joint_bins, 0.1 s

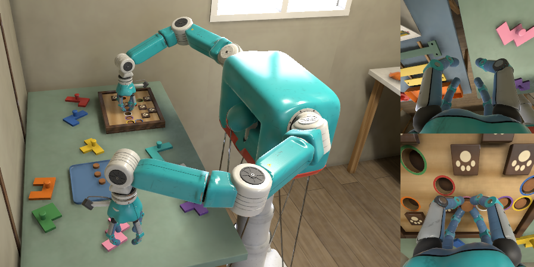R joints 50 88 -69 90 95 -67 -30, 408 -546 38, 0 0 -100, 74 67 0, 18, tips 0 -17 122, 16 0 123, 0 15 123, -16 0 123. L joints 79 52 -63 66 -93 96 -29, 577 321 177, 1 1 -100, 52 -85 -1, 45, tips 0 29 123, 29 0 123, 0 -29 123, -29 0 123. Torso joints 476. Base. Camera 696 1074 993, -31 -77 -55, -94 33 6

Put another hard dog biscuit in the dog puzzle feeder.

128 128 128 128 128 128 128 10 128 124 130 134 128 131 128 134 131 122 128 131 128 128 128 128 128 128 128 90 128 128 128 128 128 128 128 128 128 128 128 128 128 128 128 128
